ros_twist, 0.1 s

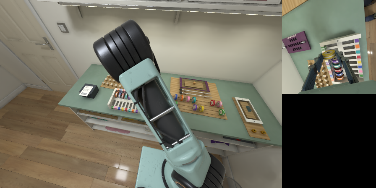R 503 285 942, 30 0 -96, -96 -2 -30, 51. Base. Camera -5 151 1563, 61 13 -78, 20 -98 0

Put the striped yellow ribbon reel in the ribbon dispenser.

twist: {linear: {x: 0.001, y: 0.115, z: -0.015}, angular: {x: 0.00, y: 0.00, z: 0.00}}
gripper: {position: 0.041}
cmd_vel: {linear: {x: 0.000, y: 0.000}, angular: {z: 0.00}}
